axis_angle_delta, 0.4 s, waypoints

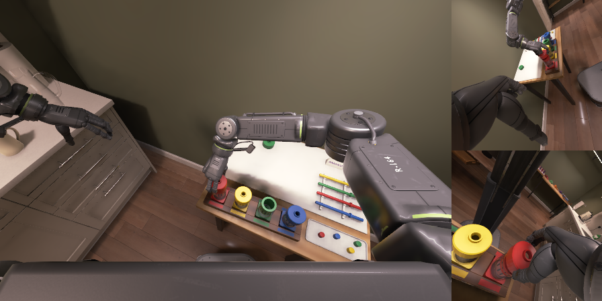R 380 26 1007, 0 0 -100, -87 49 -1, 52, tips 13 9 105, 21 73 105, 5 73 105, -8 35 47, -18 35 43. L 437 391 1168, 0 1 -100, -26 97 1, 81, tips 13 10 103, 18 -89 104, 3 -90 105, -11 -90 102, -24 -88 86. Base. Head 0 55. Camera 126 2 1558, 57 0 -82, 0 -100 0

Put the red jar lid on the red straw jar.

right position: 0.1 0.0 -0.9; rotation: -0.99 0.13 0.00 0.6; gripper: 3.7; thumb: 0.4 3.8 -1.2; index: -0.3 -2.1 -0.3; middle: 0.0 -2.1 -0.4; ring: 0.0 0.1 -0.1; little: 0.0 0.0 0.0
left position: 0.0 0.0 0.0
base: 0.0 0.0 0.0
